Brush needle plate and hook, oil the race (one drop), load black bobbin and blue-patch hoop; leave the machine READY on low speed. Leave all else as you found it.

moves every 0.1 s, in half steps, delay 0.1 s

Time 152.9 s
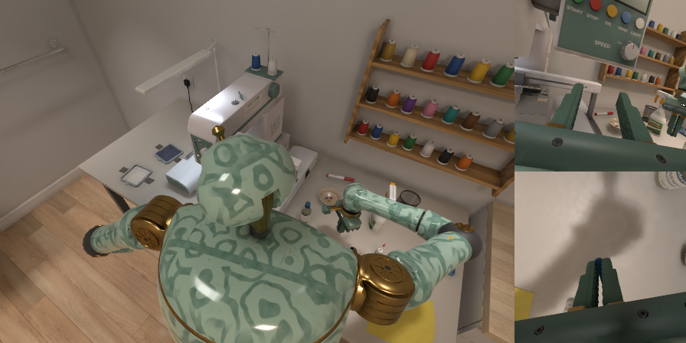C547 R580729381500600500476500597007e625652329 L483694402572474564567500425044e381678346

hold
hold
R510478498
R522450499
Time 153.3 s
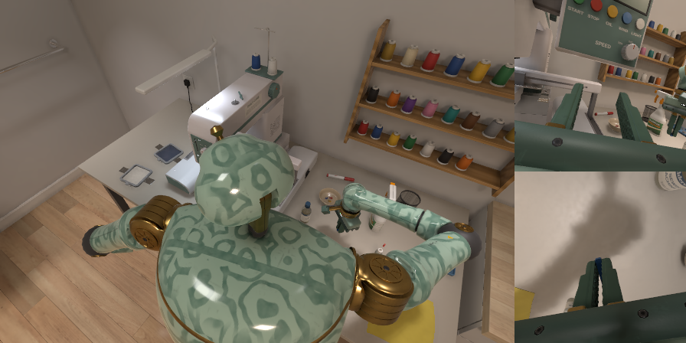C547 R580728381500600500476500597007e625650328 L483694401572474564567500425044e381678346

R534426497
R542410496
R546400497
R548400497
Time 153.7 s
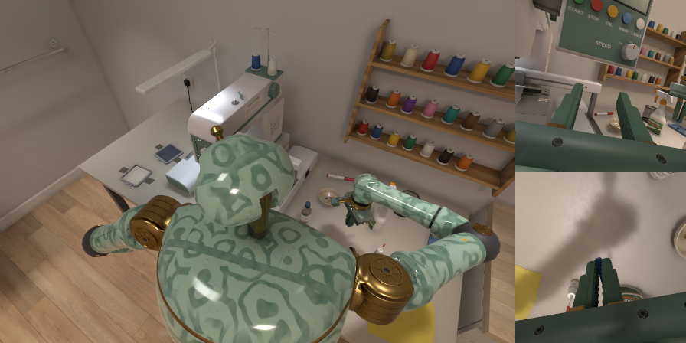C547 R588711380500600501476499597007e630640322 L482694401572474564567500425044e381678346

R556406495
R568416496498498498500
R587436497
R601460497
